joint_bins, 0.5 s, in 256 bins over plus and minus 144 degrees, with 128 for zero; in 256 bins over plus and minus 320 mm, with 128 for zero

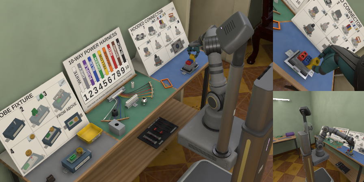R joints 16 20 -43 102 56 55 -86, 403 -297 82, 0 1 -100, 100 2 0, 12, tips 11 23 104, 12 58 105, 5 38 52. Torso joints 416. Base. Camera -544 1335 1372, 50 -58 -64, -77 -63 -2

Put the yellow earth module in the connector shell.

129 129 129 129 129 127 126 0 128 128 128 128 128 128 128 128 128 128 128 128 128
